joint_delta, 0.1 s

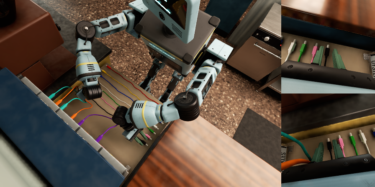R joints 130 21 -120 82 -99 103 -33, 572 -280 41, -1 -70 -72, -100 1 1, 28. L joints 130 8 -123 73 -92 104 -31, 577 201 39, 0 72 -69, 100 -1 -1, 28. Torso joints 373. Base. Camera 734 234 899, -39 -23 -89, -61 79 7

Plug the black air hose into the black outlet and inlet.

R492497498495496495503500 L492498497496496495503500 B500500500
